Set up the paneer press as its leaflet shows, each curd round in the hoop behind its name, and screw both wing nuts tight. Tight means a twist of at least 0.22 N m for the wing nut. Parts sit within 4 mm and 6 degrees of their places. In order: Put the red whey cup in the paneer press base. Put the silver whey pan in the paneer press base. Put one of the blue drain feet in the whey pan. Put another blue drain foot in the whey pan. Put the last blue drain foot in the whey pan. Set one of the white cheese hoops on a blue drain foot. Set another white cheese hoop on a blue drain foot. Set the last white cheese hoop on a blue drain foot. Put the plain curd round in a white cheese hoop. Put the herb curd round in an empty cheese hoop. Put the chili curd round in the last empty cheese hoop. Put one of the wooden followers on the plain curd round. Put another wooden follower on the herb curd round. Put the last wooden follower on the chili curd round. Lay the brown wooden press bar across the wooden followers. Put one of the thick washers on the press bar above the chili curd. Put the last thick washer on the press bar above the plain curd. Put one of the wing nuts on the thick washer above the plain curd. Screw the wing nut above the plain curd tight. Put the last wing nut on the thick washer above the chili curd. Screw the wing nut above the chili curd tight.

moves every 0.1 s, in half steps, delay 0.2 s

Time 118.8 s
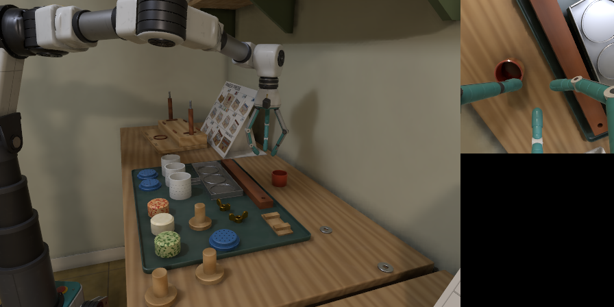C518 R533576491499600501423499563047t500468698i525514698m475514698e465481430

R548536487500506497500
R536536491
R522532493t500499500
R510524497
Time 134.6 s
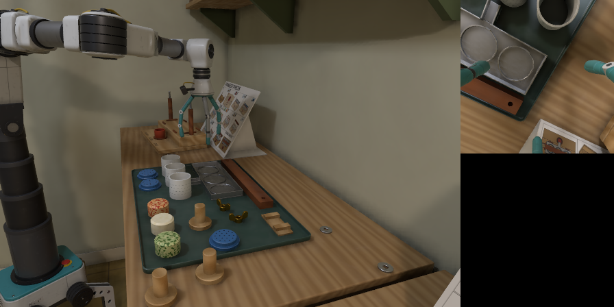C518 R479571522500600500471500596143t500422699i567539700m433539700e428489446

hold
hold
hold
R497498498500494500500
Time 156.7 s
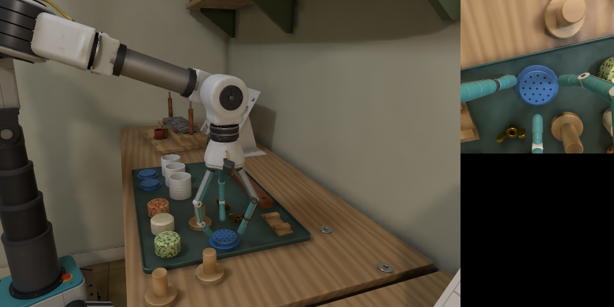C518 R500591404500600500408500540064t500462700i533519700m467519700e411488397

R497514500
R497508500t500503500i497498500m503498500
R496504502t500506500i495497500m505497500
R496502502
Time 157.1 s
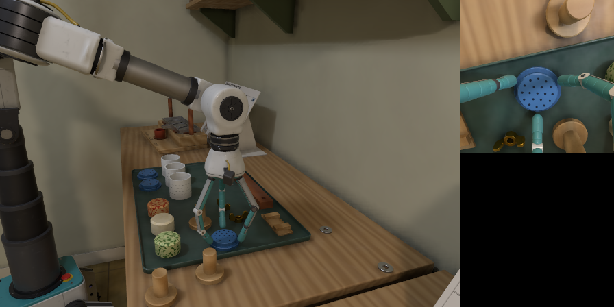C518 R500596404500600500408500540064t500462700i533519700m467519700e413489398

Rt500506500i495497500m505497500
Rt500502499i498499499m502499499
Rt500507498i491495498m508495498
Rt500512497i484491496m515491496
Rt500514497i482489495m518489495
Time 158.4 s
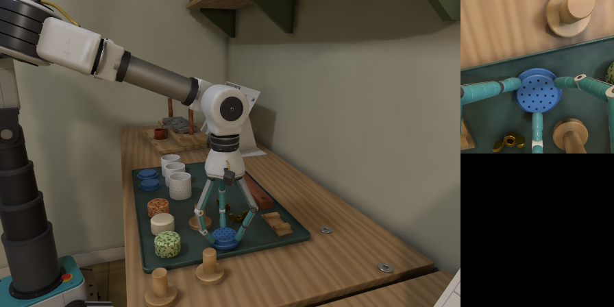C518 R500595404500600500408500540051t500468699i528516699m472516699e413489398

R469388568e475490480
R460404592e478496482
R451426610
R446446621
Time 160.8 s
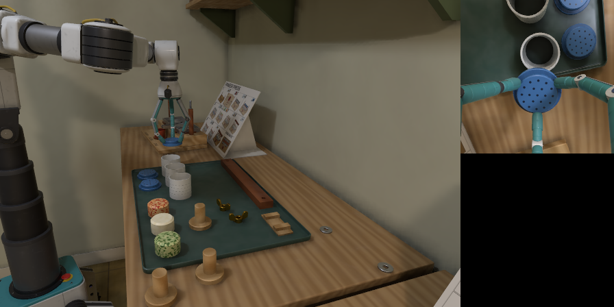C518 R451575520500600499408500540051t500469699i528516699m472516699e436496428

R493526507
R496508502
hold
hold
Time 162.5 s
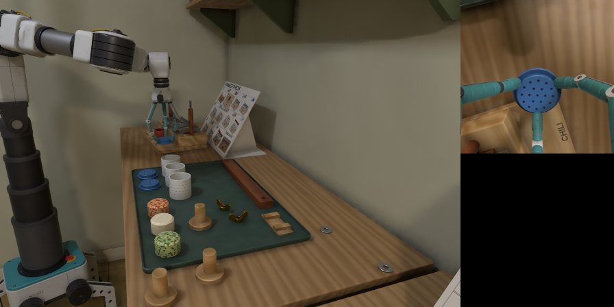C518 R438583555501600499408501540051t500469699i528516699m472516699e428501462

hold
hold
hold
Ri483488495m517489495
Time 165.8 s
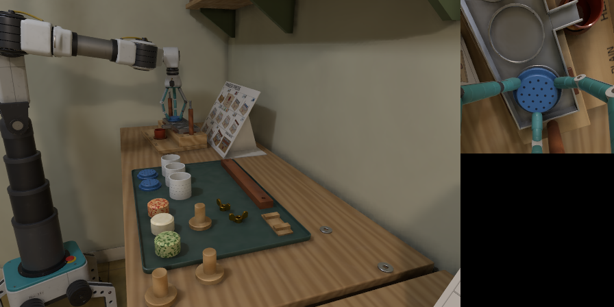C518 R435578636500600500409500541051t500468699i528516699m472516699e423502544

R494498501
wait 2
R497498500502500501500
R497500500i484488495m518490495
R497502500
R497504500502500501500
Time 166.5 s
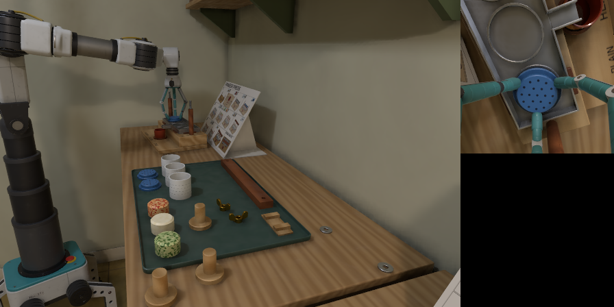C518 R435578636500600500409500541051t500468699i528516699m472516699e423502544

R497506500
R497508500
R497508500i483489495m516489495
R497506500t500511498i487491497m512492497
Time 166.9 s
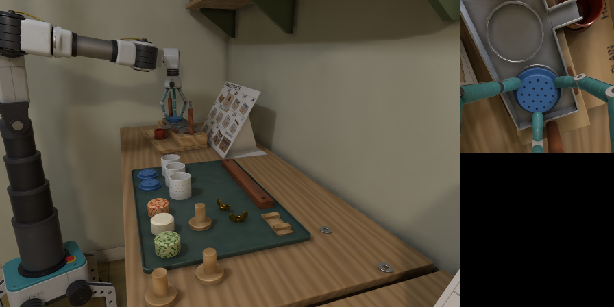C518 R435579636499600501409499541051t500468699i528515699m473516699e423503544

Rt500504499i496497499m504497499
Rt500499500i501500500m500501500
Rt500499500i501501500m499501500
Rt500498500i502501500m499501500
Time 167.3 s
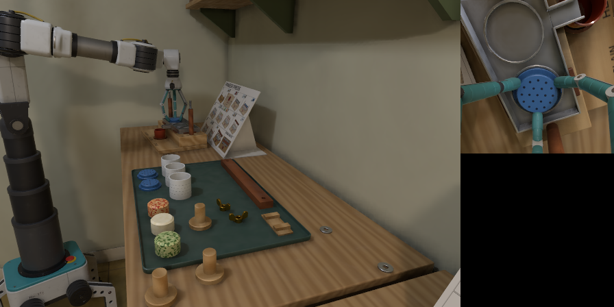C518 R435580636499600501409499541052t500468699i529516699m472516699e423504544

R496500499t500498500i502501500m498501500
Rt500498500i502501500m498501500
hold
Rt500499500
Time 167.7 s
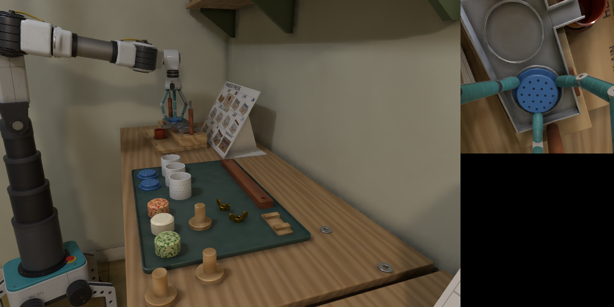C518 R435581636499600501409499541057t500466699i531517699m470518699e423504544

Rt500499500
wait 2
R497482500
R497460500
R497426500
R497400498
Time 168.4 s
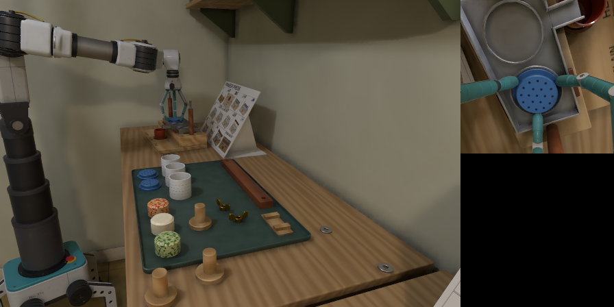C518 R434580636499600501409499541059t500464699i531517699m469519699e423504544

R496400485i500501500m499500500
R496412468500498500500t500498500i501502500m498501500
R497440432e532474437
R496460399499496502500e541484404
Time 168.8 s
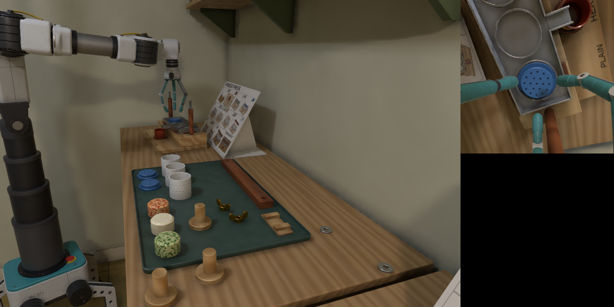C518 R435566636500600502409499541060t500464699i532518699m469519699e425498543

R495480372497496500500e543494376
R493492361497494500500
R494502359497494500500
R494508359499494502500
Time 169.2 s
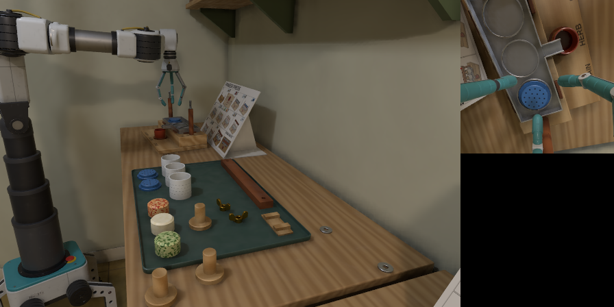C518 R434559622500600502408499539063t500462699i533519699m467519699e431494528

R493510361499494502500
R493510361
R493510361497494500500
R493510361e488496361
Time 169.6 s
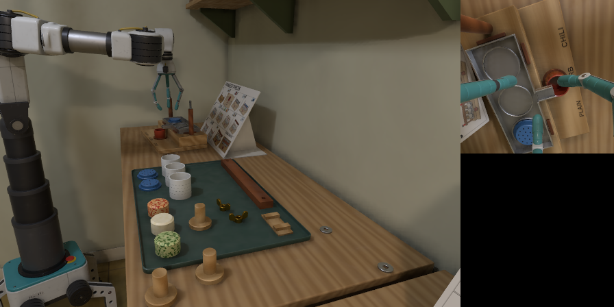C518 R434560597500600502407499536063t500462699i533519699m467519699e436496505

R493510361497494500500
R493510361
R493512361497494500500
R493510361
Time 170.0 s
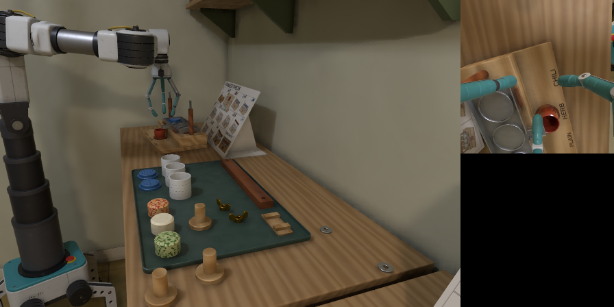C518 R434562574500600501406500533063t500462699i533519699m467519699e434496481

R493510361500494500500
R494510359500494500500
R494512359
R493512361497496500500
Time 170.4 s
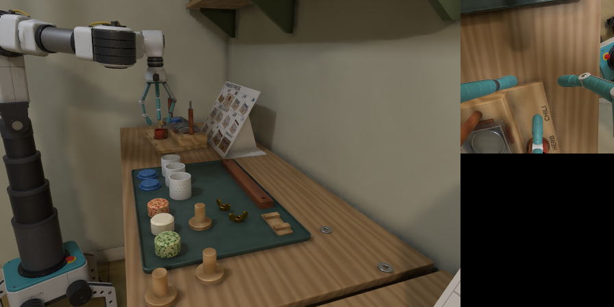C518 R434564550500600501405500531063t500462699i533519699m467519699e427495458

R494518363497494500500
R494526366
R495542369498494499500
R493558378
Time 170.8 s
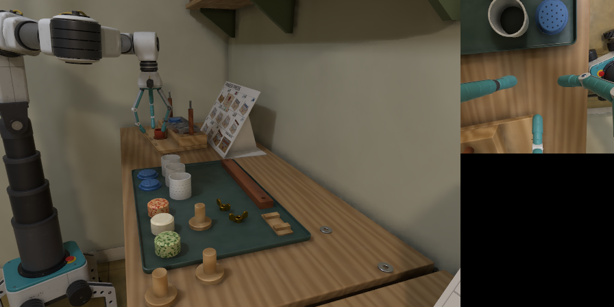C518 R433567526500600501404500528063t500462699i533519699m467519699e413491436

R494580398498496499500
R495594423e453488462
R497586452
R497568476
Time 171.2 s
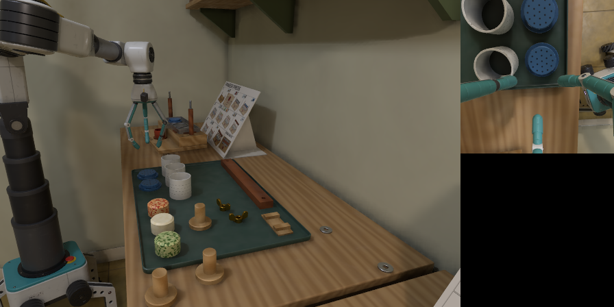C518 R433576505500600500403500525063t500462699i533519699m467519699e398485422

R497538490
hold
R497504500500500500500
hold
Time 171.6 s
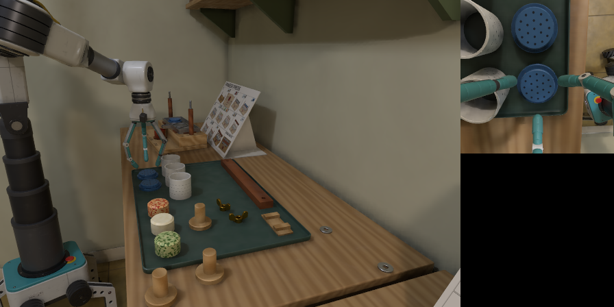C518 R433589499500600500403500524063t500462699i533519699m467519699e396486420

hold
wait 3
R498496503
hold
hold
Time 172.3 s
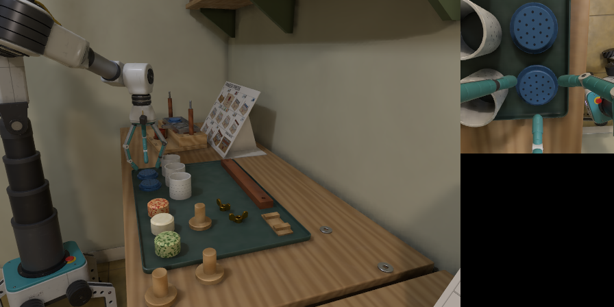C518 R433590499500600500403500524063t500462699i533519699m467519699e397486420

R499496502
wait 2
R497498500
R497502500
R496506502
R496516502
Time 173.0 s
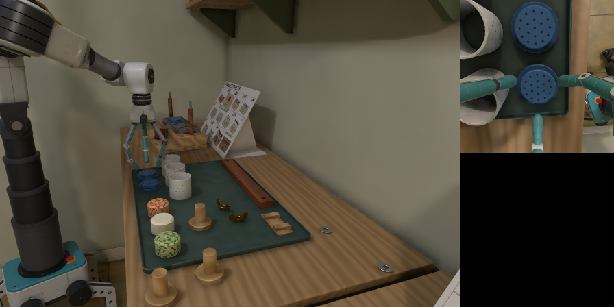C518 R433589499500600500403500524063t500462699i533519699m467519699e397486421

R497524500
R497530500
R497526500
R496520499
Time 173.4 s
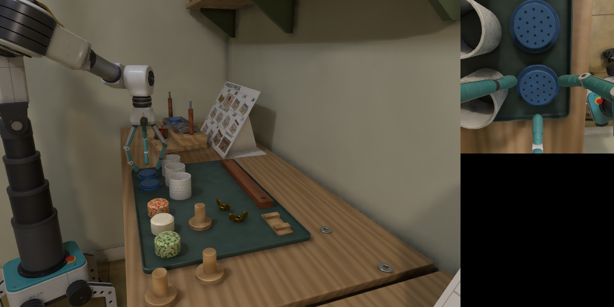C518 R433592499500600500403500524063t500462699i533519699m467519699e398486421

R496512499
R497506500t500504500i496497500m504497500
R499504502
Rt500504500
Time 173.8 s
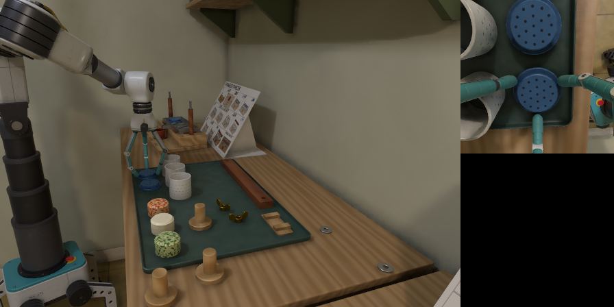C518 R433596499500600500403500524063t500462699i533519699m467519699e399487422

Rt500504500i496498500m504498500
Rt500504500i500501500m500500501
Rt500501500i498499500m501499500
Rt500505499i492495498m508495498
Rt500507499i489494498m510494498
Rt500506499i490495498m509495498
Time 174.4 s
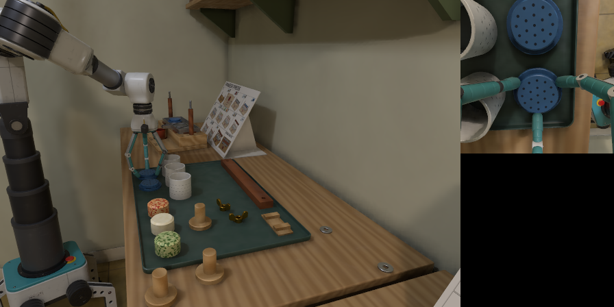C518 R433597499500600500403500524054t500468699i530517699m471517699e399487422

hold
R497498500
R497484500
R497464500
R497428500
R495398504t500507498i490494498m510494498
R493386517t500509498i488493497m512493497
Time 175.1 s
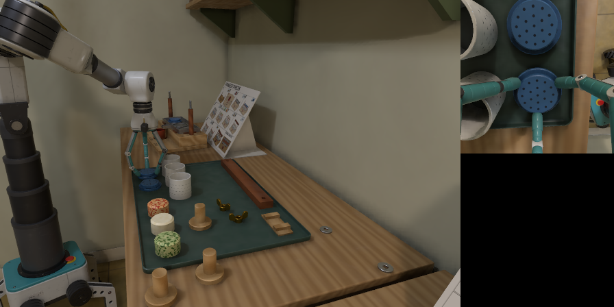C518 R433595499500600500403500524053t500468699i529517699m471516699e398487422

R488396538t500510498i487492497m513492497
R484422572i485491496m515491496
R479446605t500512498i484490496m516491496
R480468628
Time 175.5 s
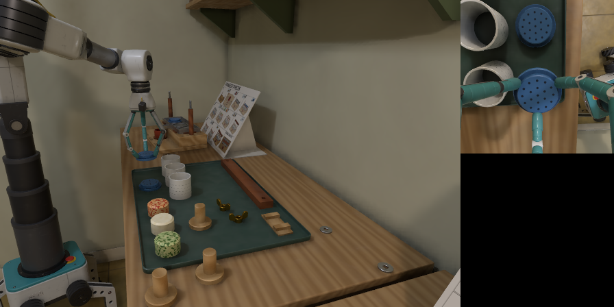C518 R433578501500600500403500524052t500469699i528517699m472516699e396484420

R485480639
R491486641e597532608
R497488640t500512497i483490496m516490496e591528618
R504486640
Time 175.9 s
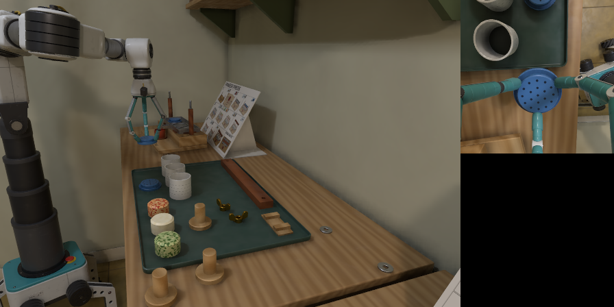C518 R430571520500600500403500524051t500469699i528516699m472516699e409490432

R507488639
R511488640
R514488640
R518488638
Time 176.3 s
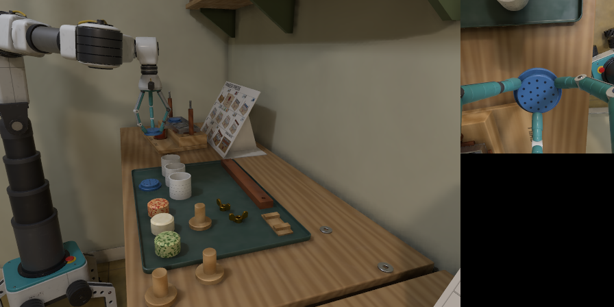C518 R430570544500600499403500524051t500469699i528516699m472516699e425495453

R521486637
R522488638
R523488637
R525490638e511500630
